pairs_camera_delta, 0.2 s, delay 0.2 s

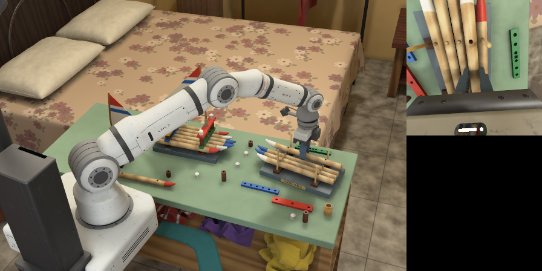R 356 62 1712, 5 80 60, 54 -52 66, 19. Camera 1154, -6 -80 -59

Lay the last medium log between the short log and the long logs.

position x=+0 y=+3 z=+3 rotation rx=+0.0 ry=+0.2 rz=+0.0 grip=-19
